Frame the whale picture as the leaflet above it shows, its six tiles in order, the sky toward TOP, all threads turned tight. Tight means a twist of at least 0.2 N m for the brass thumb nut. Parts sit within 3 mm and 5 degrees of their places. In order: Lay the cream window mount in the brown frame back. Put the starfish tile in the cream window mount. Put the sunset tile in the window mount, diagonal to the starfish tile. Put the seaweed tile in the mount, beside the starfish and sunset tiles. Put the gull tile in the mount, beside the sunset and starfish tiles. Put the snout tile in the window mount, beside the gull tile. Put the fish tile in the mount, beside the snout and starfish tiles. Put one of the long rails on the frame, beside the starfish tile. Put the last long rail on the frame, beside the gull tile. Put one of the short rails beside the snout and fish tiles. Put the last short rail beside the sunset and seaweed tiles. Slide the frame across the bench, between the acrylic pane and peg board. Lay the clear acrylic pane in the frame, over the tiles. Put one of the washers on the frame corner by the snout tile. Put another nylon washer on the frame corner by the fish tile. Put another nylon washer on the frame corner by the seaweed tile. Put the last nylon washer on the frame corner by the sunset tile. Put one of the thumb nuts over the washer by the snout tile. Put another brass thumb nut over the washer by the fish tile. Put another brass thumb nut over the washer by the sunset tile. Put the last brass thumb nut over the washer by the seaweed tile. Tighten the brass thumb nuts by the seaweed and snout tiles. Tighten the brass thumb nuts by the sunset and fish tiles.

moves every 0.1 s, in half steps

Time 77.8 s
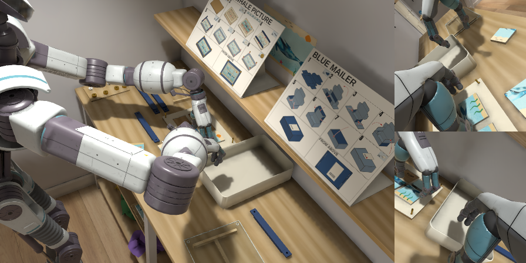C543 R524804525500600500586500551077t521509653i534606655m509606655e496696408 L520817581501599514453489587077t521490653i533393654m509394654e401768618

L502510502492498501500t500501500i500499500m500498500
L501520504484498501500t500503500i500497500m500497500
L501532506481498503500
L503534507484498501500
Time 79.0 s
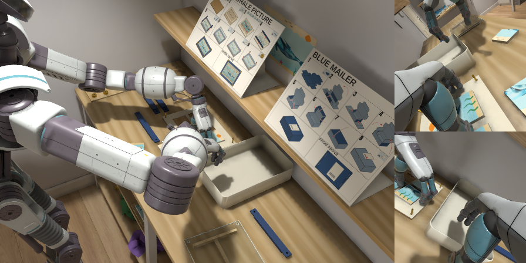C543 R524804525500600500586500551077t521509653i534606655m509606655e496696408 L520828582500600500452500587082t521493653i533391654m509391654e401771615

L501500496
L503500494
hold
L501498496
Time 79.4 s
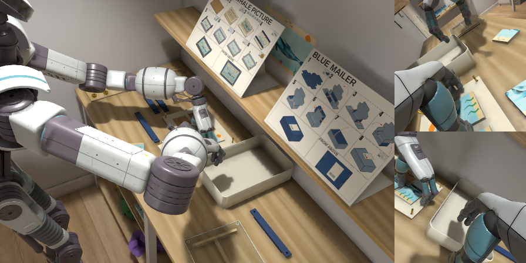C543 R524804525500600500586500551077t521509653i534606655m509606655e496696408 L521827581500600500451500587082t521493653i533391654m509391654e401771614

L500492500
L498486502
L497476508
L494470511
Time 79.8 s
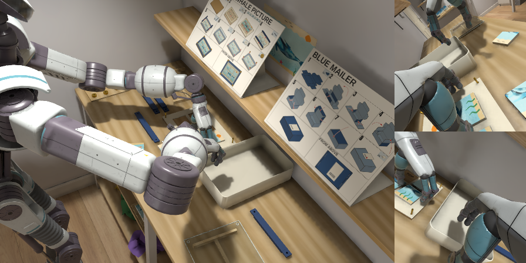C543 R524804525500600500586500551077t521509653i534606655m509606655e496696408 L520824582500600500452500587082t521493653i533391654m509391654e401771615

L494470513
L492480513
L495490507
hold
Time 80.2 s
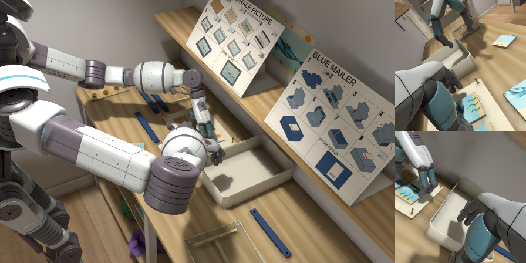C543 R524804525500600500586500551077t521509653i534606655m509606655e496696408 L519820584500600500451500587082t521493653i533391654m509391654e400770618

hold
R500500500
hold
L503506496
L503512492
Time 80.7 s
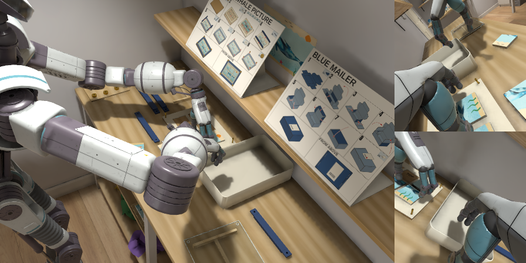C543 R524804525500600500586500551077t521509653i534606655m509606655e496696408 L519821583500600500451500587082t521493653i533391654m509391654e400770617

L504520490
L503524492
L503524496
L500520500
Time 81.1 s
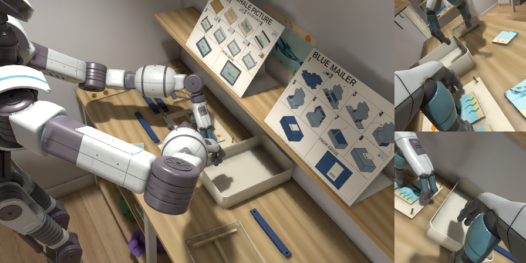C543 R524804525500600500586500551077t521509653i534606655m509606655e496696408 L520826582500600500452500587082t521493653i533391654m509391654e401771615

L500516502
L500512500
hold
L502502498
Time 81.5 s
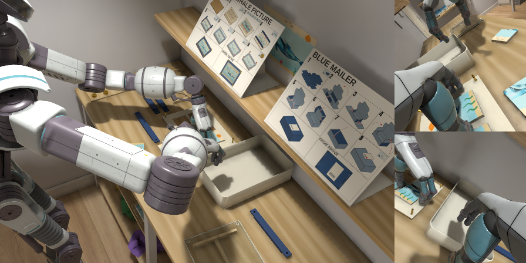C543 R524804525500600500586500551077t521509653i534606655m509606655e496696408 L520827582500600500452500587082t521493653i533391654m509391654e400772615

L503500496
L503500494
L503500494
L503500494
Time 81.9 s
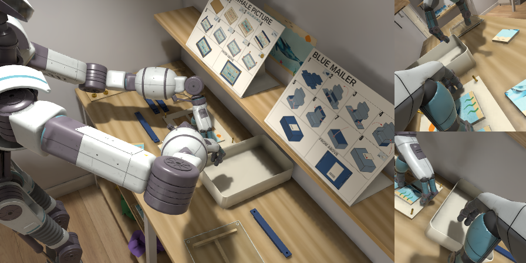C543 R524804525500600500586500551077t521509653i534606655m509606655e496696408 L521828581500600500452500587082t521493653i533391654m509391654e401772614

L503500494
L501498496
L500492500
L498486502
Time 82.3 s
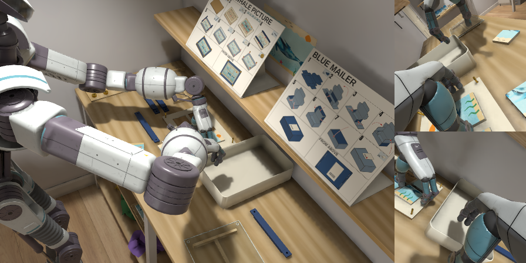C543 R524804525500600500586500551077t521509653i534606655m509606655e496696408 L521826580500600500452500587082t521493653i533391654m509391654e401772614

L497476508
L494470513
L491470515
L492480513
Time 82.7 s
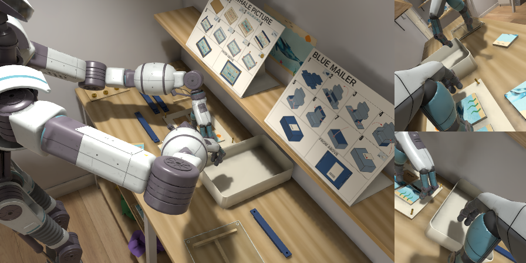C543 R524804525500600500586500551077t521509653i534606655m509606655e496696408 L519821583500600500451500587082t521493653i533391654m509391654e400770616

L495490507
hold
hold
hold
L503506496
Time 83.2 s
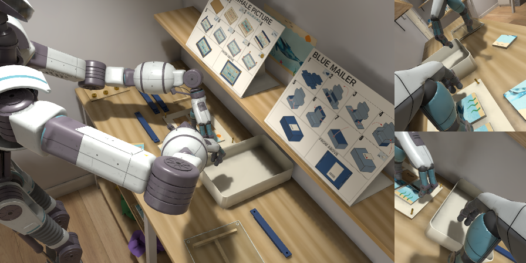C543 R524804525500600500586500551077t521509653i534606655m509606655e496696408 L519820583500600500451500587082t521493653i533391654m509391654e400770617

L505512495
L503520492
L503522494
L501524496
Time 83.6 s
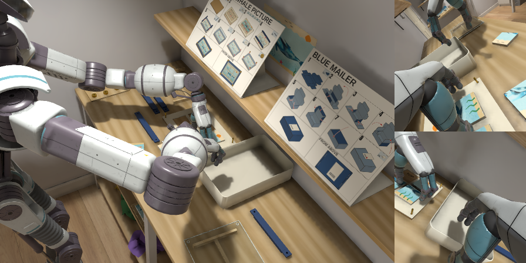C543 R524804525500600500586500551077t521509653i534606655m509606655e496696408 L520824582500600500452500587082t521493653i533391654m509391654e400771616

L500522500
L500518500
L500510500
L500504498
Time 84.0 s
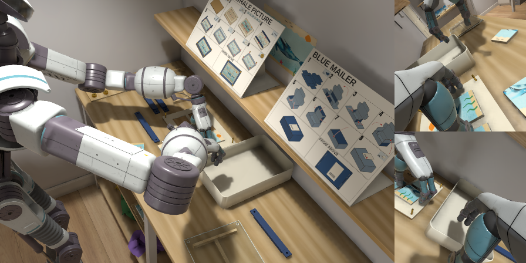C543 R524804525500600500586500551077t521509653i534606655m509606655e496696408 L520827582500600500452500587082t521493653i533391654m509391654e400772615

L502502498
L503502496
L503500496
L503500494
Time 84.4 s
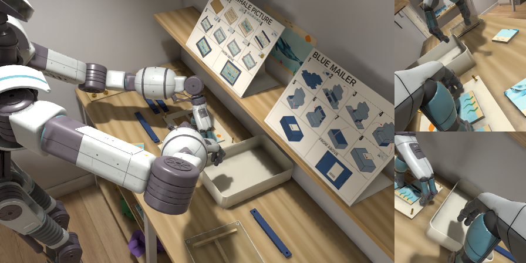C543 R524804525500600500586500551077t521509653i534606655m509606655e496696408 L520828581500600500452500587082t521493653i533391654m509391654e401772614

L503500494
L503500494
L503500494
hold
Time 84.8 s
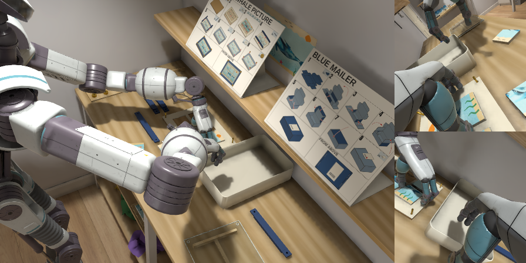C543 R524804525500600500586500551077t521509653i534606655m509606655e496696408 L521828580500600500452500587082t521493653i533391654m509391654e401772613

L500498498
L500492500
L500486502
L494476509
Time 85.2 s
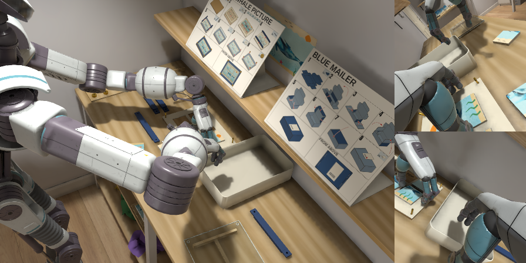C543 R524804525500600500586500551077t521509653i534606655m509606655e496696408 L521826580500600500452500587082t521493653i533391654m509391654e401772614

L492468513
L491470515e492490523
L491480515
L494492511
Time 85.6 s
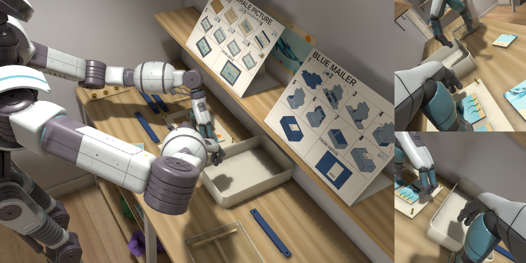C543 R524804525500600500586500551077t521509653i534606655m509606655e496696408 L519820583500600500451500587082t521493653i533391654m509391654e400770618

L499496504
hold
hold
R483502495500496500500t500497500i500503500m500503500 L488490508500490500500
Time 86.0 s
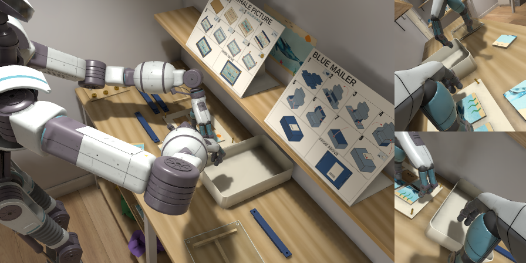C543 R524804525500600500586500552077t521509653i534606655m509606655e496696408 L519820583500600500451500587082t521493653i533391654m509391654e400770618

R460504487500490500500 L474478520500478500500
R427506477500484500500e481502466 L453464537500462500500
R402506471500480498500t500499500e477504459 L435452548500448500500
R388518464500478498500e475514457 L423448558498438500500
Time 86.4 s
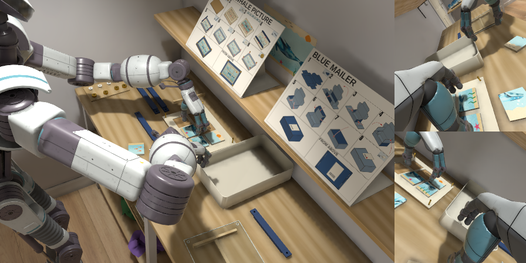C543 R508806520501600500579499562082t521507653i534609655m509609655e492697401 L508811592500600501426499568082t521493653i533391654m509391654e386773626

R388538464500478500500e476526461 L417456559498436500500
R406556469500480502500e482534475 L418462561498434500500
R431564478500484500500e490536488 L422464564500432500500
R454564484500490502500e493542495 L420482563500432502500
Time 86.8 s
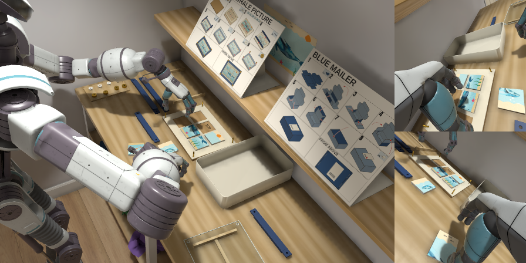C543 R491816515502600500570499571082t521507653i534609655m509609655e489704396 L493804604500600500405501530082t521493653i533391654m509391654e362777634

R477546492e491538494 L420490561500434502500
R492522497e493522495 L420494563500434500500e414522491
L418500561500434500500
L421512557500436502500
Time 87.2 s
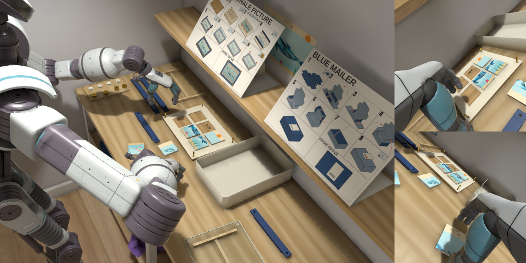C543 R487822514501600500569499572082t521507653i534609655m509609655e487709395 L474802618501600499403501476082t521493653i533391654m509391654e342781633

L432510555502442502500
R502500500 L448512542502454502500
L465512526502470502500
L484508511502486502500
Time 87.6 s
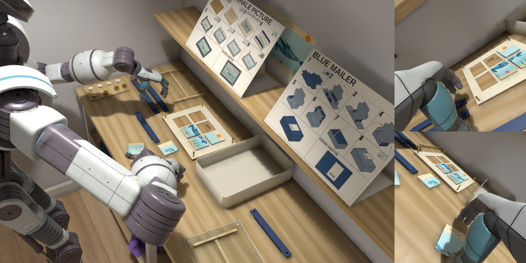C543 R488822514501600500569499572082t521507653i534609655m509609655e487709395 L464803626502600500414501449082t521493653i533391654m509391654e333785629

hold
hold
hold
L500502500500500502500
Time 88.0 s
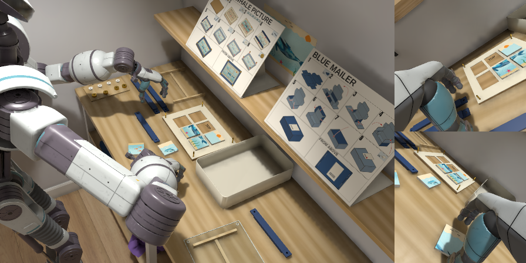C543 R488822514501600500569499572082t521507653i534609655m509609655e487709395 L464804626501600500414501448082t521493653i533391654m509391654e333785629

R500504500
R500512500500498498500
R500524500
R500534500
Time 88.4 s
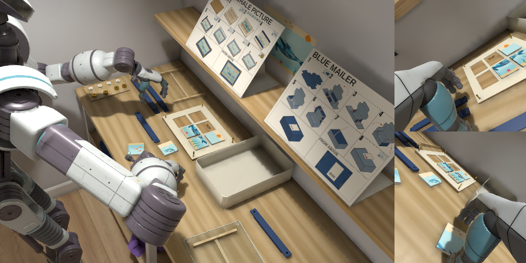C543 R487826514502600500568499573082t521507653i534609655m509609655e488711396 L464804626500600500414500448082t521493653i533391654m509391654e333785629

R502536500
R502530500
R500524500
R500516500
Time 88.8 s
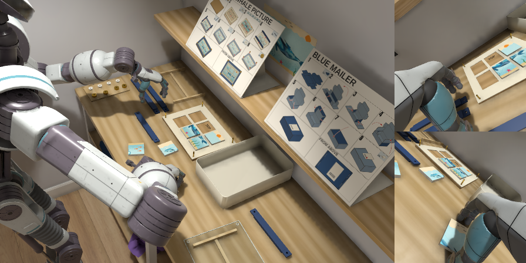C543 R488832514501600500569499573082t521507653i534609655m509609655e488714398 L464804626500600500414500448082t521493653i533391654m509391654e333785629

R500510500
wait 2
Rt500503500i500499500m500498500
Rt500506500i500495500m500495500
Ri500492500m500491500
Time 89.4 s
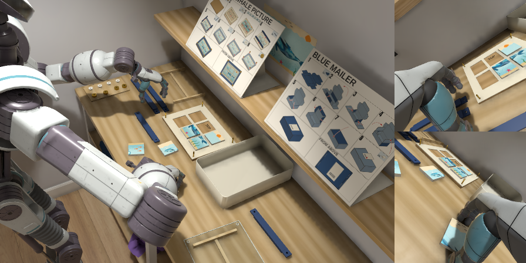C543 R488832514502600500569499573077t521509653i534606655m509606655e488715398 L464804626500600500414500448082t521493653i533391654m509391654e333785629

Rt500506500i500496500m500495500
Rt500505500i500496500m500495500
Rt500505500i500496500m500496500
Rt500505500
Rt500505500
Rt501519499i499493499m500492498
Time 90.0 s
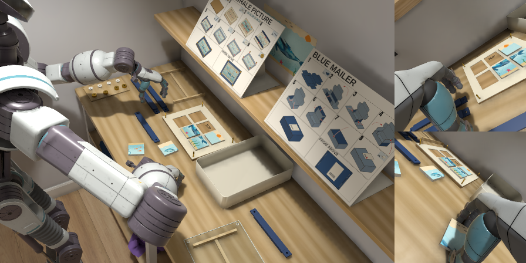C543 R488832514502600500569499573068t521512653i534600655m509600655e488715398 L464804626500600500414500448082t521493653i533391654m509391654e333785629

Rt502531496i499487499m500486497
Rt502533495i499485498m499485496
Rt502531495i499485498
Rt502527496i499487498m499487497
Rt502523497i499489499m500489498
Rt501520498i499491499m500490498
R500500500t501517499i500492500m500492499
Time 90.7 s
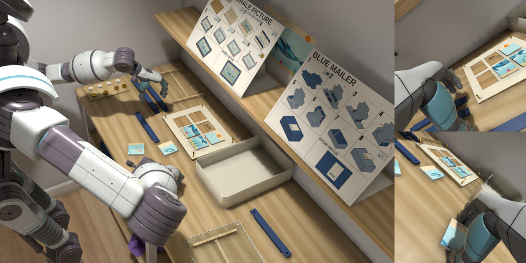C543 R488832514501600500569499573065t521515653i533599655m509599654e488715398 L464804626500600500414500448082t521493653i533391654m509391654e333785629

R500496500t501516499i500493500e502494502
R500490500t501515499m500493499
R500478502t501514499
R498470500
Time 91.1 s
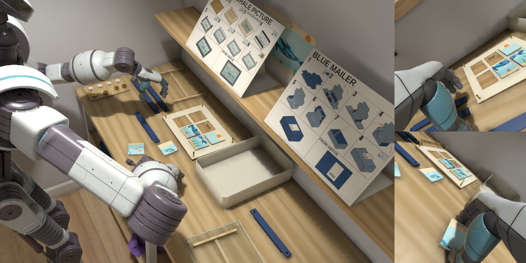C543 R488829514502600500569499573065t521514653i534600655m509600655e488713398 L464804626500600500414500448082t521493653i533391654m509391654e333785629

R500468500
R500476500
R500488500
R500496500
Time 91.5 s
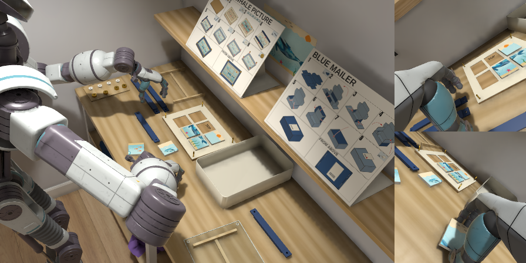C543 R488825514502600500569498573065t521514653i534600655m509600655e487711396 L464804626500600500414500448082t521493653i533391654m509391654e333785629

hold
hold
R496500513
R492500533e520506534
R492498559e534512561
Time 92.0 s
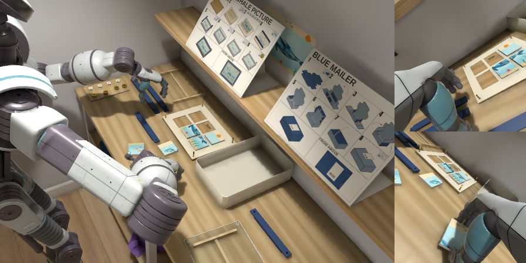C543 R487825517502600501569498573065t521514653i534600655m509600655e489712399 L464804626500600500414500448082t521493653i533391654m509391654e333785629

R496498583e543516582
R502496606498502500500e548520608
R511494622496506499500e549518626
R522492628496510499500e543512635
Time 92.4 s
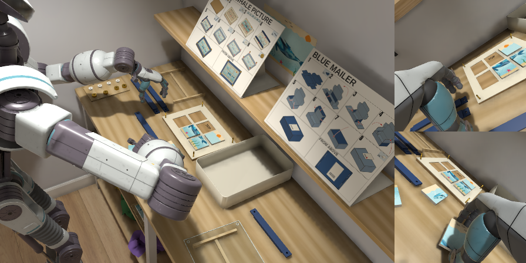C543 R487824538501600499570500571065t521514653i534600655m509600655e499716420 L464804626500600500414500448082t521493653i533391654m509391654e333785629

R535492626494512499500e536506634
R547486624494512499500e528500631
R552486619494514501500e521496625 L500500500
R559484618494514501500e514494620
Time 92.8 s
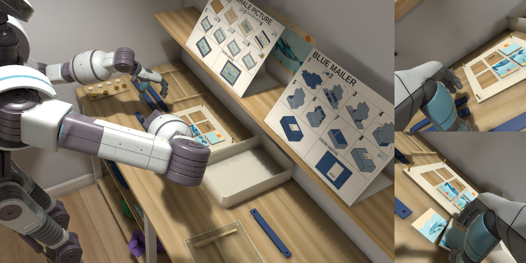C543 R496822564500600494577503564065t521514653i534600655m509600655e506716448 L464804626500600500414500448082t521493653i533391654m509391654e333785629

R563484616494514499500e504494614
R568490613496512499500e499496611
R572496612496512499500e493500610
R575504608496512499500e487508609
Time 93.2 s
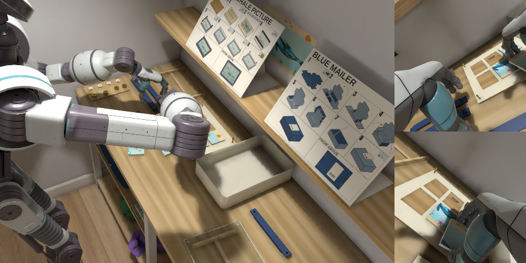C543 R509820585499600491582506557065t521514653i534600655m509600655e506715473 L464804626500600500414500448082t521493653i533391654m509391654e333785629

R573508604496510499500e480514606
R567510591498510500500e475516595
R558512575498508500500e474516581
R543510554e478514559
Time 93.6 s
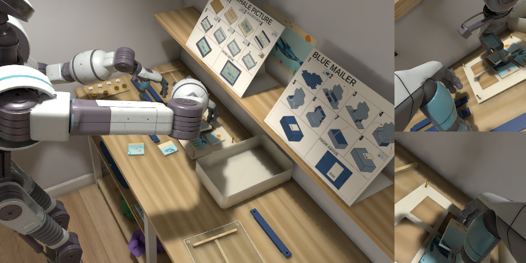C543 R524822608496599487586510550065t521514653i534600655m509600655e501718494 L464804626500600500414500448082t521493653i533391654m509391654e333785629

R529508533501502496500e485512538
R516504515501502496500
hold
hold
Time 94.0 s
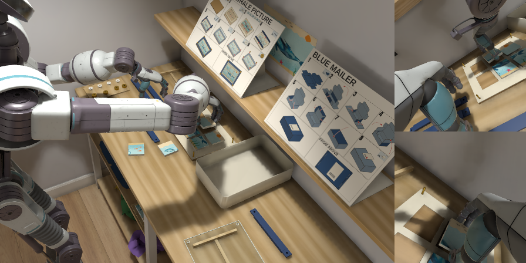C543 R528823613497599486587510548065t521514653i534600655m509600655e499719500 L464804626500600500414500448082t521493653i533391654m509391654e333785629

hold
R501510496
R501516496
R503520496
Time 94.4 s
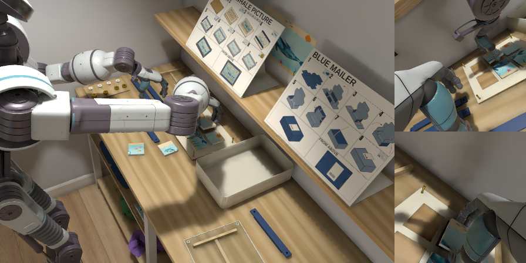C543 R528824612497599487587509549065t521514653i534600655m509600655e499720500 L464804626500600500414500448082t521493653i533391654m509391654e333785629

R502516498
R500512498
R500508500502500500500
R500506502t502515499i499493499
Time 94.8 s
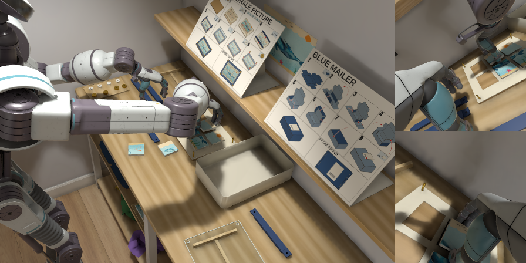C543 R528827612497599487587509549065t521514653i534599655m509600655e498722500 L464804626500600500414500448082t521493653i533391654m509391654e333785629

R501504504
R501504506
R501504506
hold
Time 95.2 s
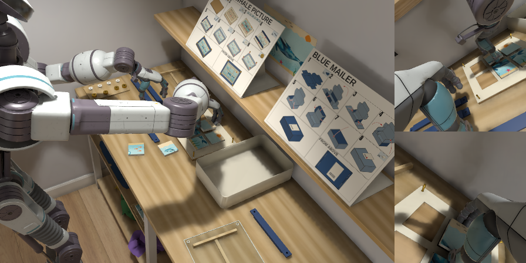C543 R529827613497599488587508549065t522514653i533599655m509599655e498722500 L464804626500600500414500448082t521493653i533391654m509391654e333785629

hold
Rt501517498
hold
Rt501513499i500494500m500494499
Rt500504500i500498500m500498500
Rt500499500i500501500m500501500
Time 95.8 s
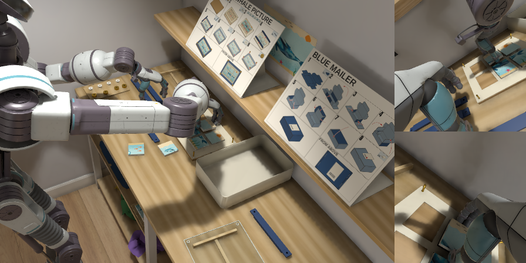C543 R529827613497599488587508549066t522513653i533599655m509600655e498723500 L464804626500600500414500448082t521493653i533391654m509391654e333785629

hold
Rt501500500i500502500m500501500
R502504500t501500500m500501500
Rt500498500i500505500m500503500
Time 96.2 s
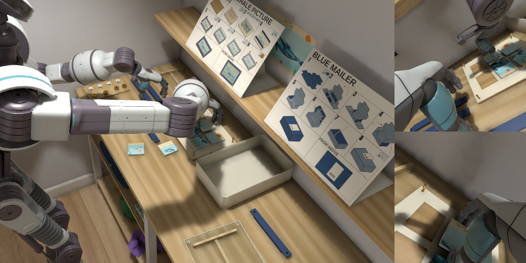C543 R529827613497599488587508549069t522511653i533600654m509601655e498723500 L464804626500600500414500448082t521493653i533391654m509391654e333785629

Rt500496500i500508500m500506500
Ri501509500
Rt500499500i501509500
Rt500501500i501507500
